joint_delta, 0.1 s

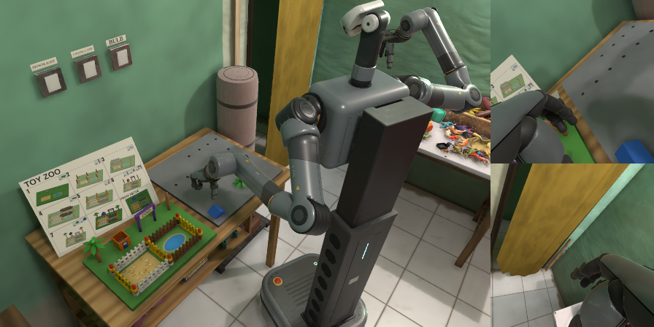R joints -28 68 66 122 -105 98 -156, 359 -452 485, 0 -1 -100, 92 -39 0, 96, tips 17 -13 122, 29 106 123, 6 107 125, -18 107 121. L joints -60 25 16 143 24 -51 18, 255 437 172, 0 2 -100, -95 -31 0, 66, tips 17 -5 123, 27 -87 125, 6 -88 125, -13 -40 67. Torso joints 753. Base. Camera -659 782 1107, 67 -38 -64, -47 -88 3

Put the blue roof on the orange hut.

R500499500497500499497500t500500500 L454585465502457561603501t500500500i500500500m500500500r500500500 B500500500
